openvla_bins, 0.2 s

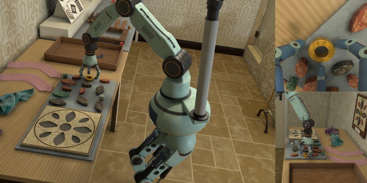R -299 -97 1747, -12 84 53, 21 54 -81, 69, tips 0 -43 147, 37 21 147, -37 21 147. Base. Camera 921, 12 -84 -53

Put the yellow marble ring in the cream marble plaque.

127 132 131 128 128 128 125 128 128 128 128 128 128 128 128 128 128 128 128
